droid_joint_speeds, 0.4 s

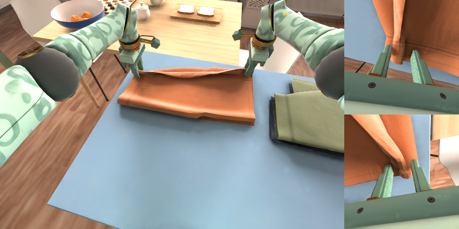R joints 95 17 -92 24 -119 90 -98, 714 -306 36, 11 -4 -99, 98 -19 11, 32. L joints 92 1 -79 22 -133 93 -112, 707 136 31, 10 -2 -99, -96 26 -11, 35. Torso joints 231. Base. Head 0 55. Camera 187 0 473, 57 0 -82, 0 -100 0

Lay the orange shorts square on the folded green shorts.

[-0.01, 0.12, 0.03, 0.26, -0.06, -0.22, 0.26, 0.71, -0.06, 0.17, 0.05, 0.35, -0.05, -0.21, 0.27, 0.68, 0.000, 0.000, 0.000, 0.000, 0.00, 0.00]
